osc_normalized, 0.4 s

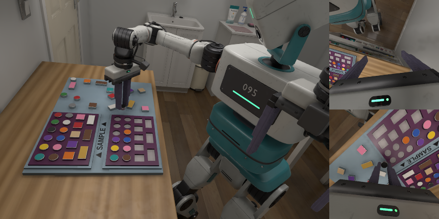R 378 -343 66, -1 0 -100, 95 31 -1, 24. L 320 220 264, 0 0 -100, 0 100 0, 128. Base. Camera 690 287 562, -53 -62 -58, -82 55 15

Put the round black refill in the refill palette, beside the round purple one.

[0.298, 0.426, -0.033, 0.000, 0.000, 0.000, 0.77, 0.000, 0.000, 0.000, 0.000, 0.000, 0.000, -1.00, 0.000, 0.000, 0.000]
